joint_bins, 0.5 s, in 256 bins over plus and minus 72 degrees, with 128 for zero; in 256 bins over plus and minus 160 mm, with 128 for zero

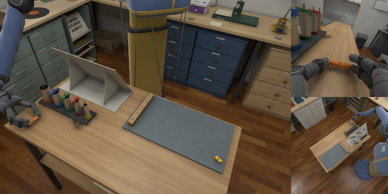R joints 5 73 -66 49 54 67 170, 507 -831 32, 64 69 -34, 77 -62 18, 52, tips 0 -38 177, 15 33 177, -15 39 178. Torso joints 932. Base. Camera 1317 -474 853, -68 22 -70, 28 96 3

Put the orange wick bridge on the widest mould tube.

127 127 131 128 124 129 125 63 128 129 128 128 127 128 128 127 128 129 128 128 128
